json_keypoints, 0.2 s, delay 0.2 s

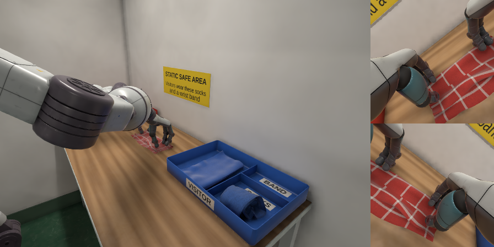R 731 -95 27, 0 0 -100, 100 9 0, 26, tips 21 35 153, 30 81 155, 6 82 154. L 739 89 29, -1 0 -100, -99 12 1, 26, tips 22 -35 153, 30 -82 155, 6 -81 154. Base. Camera 294 -886 477, 56 75 -36, 80 -59 1
{"right": {"points": [731.7, -95.1, 147.1, 708.1, -97.4, 27.2, 754.1, -93.0, 27.0], "thumb": [21.5, 34.8, 153.3], "index": [30.0, 81.3, 155.0], "middle": [6.0, 81.5, 154.3]}, "left": {"points": [739.3, 89.3, 149.3, 715.6, 91.7, 29.4, 761.7, 86.3, 29.2], "thumb": [21.5, -34.8, 153.4], "index": [29.8, -81.7, 155.0], "middle": [5.8, -81.4, 154.3]}, "base": [0.0, 0.0, 0.000]}

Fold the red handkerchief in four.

{"right": {"points": [731.8, -95.2, 144.9, 708.3, -97.5, 25.0, 754.2, -93.2, 24.8], "thumb": [21.3, 34.9, 153.3], "middle": [6.0, 81.6, 155.1]}, "left": {"points": [739.4, 89.4, 146.6, 715.6, 91.9, 26.7, 761.9, 86.4, 26.5], "thumb": [21.8, -35.1, 153.5], "middle": [5.9, -81.5, 155.0]}, "base": [0.0, -0.2, 0.000]}
